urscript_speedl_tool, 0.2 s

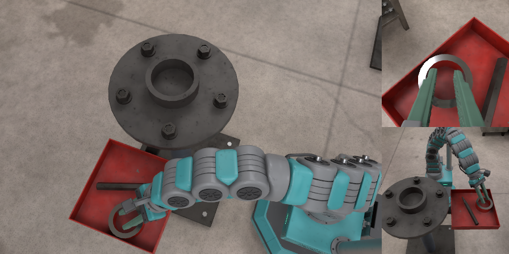R -169 824 90, -61 76 -22, -33 1 94, 25. Camera 1666, -1 92 38, 100 1 0

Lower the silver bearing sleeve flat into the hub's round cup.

speedl(in_tool([-0.037, 0.001, 0.065, 0.00, 0.00, 0.00]), a=5)
rq_move(175)
